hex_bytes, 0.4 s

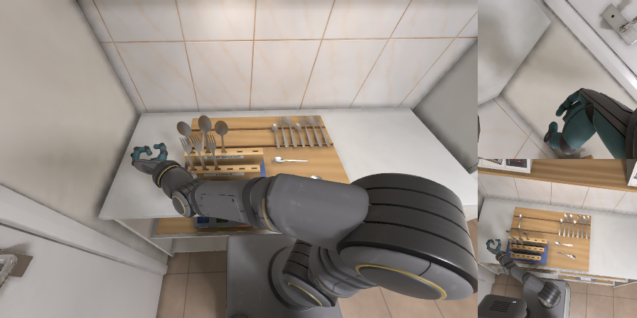R -232 373 328, -19 4 98, -98 5 -20, 7, tips 15 26 90, 15 53 91, 6 37 62. Base. Head -2 53. Camera 595, 0 80 60, 100 0 0

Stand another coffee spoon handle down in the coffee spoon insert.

61D5A092E88DAE8772E96800800800800800800800800800800800800800800
